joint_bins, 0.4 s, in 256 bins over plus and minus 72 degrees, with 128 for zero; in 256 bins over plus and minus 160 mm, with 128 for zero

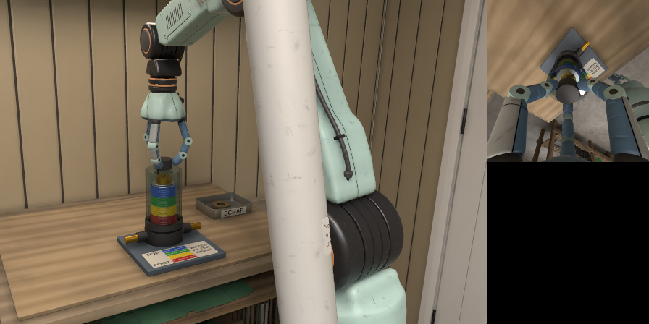R joints 21 11 90 4 69 168, 441 -166 1031, 0 -1 -100, -98 17 -1, 36, tips 0 -26 147, 22 13 146, -23 13 146. Torso joints 190. Base. Camera -232 549 1275, 53 -81 -24, -83 -55 4

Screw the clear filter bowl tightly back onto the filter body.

128 128 128 127 128 74 81 128 124 128 131 129 128 125 129 128 128 128 128 128
